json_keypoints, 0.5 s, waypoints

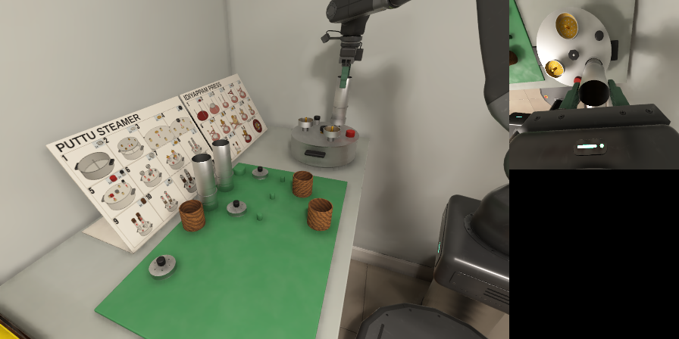R 563 -350 265, 3 0 -100, 22 -98 1, 52. Base. Camera 254 604 468, 53 -68 -50, -80 -59 -4
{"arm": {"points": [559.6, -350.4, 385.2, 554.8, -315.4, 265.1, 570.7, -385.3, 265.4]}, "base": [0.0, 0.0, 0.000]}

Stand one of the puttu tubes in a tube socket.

{"arm": {"points": [566.3, -349.1, 375.1, 560.0, -319.7, 255.0, 573.7, -379.8, 255.3]}, "base": [0.0, -0.2, 0.000]}
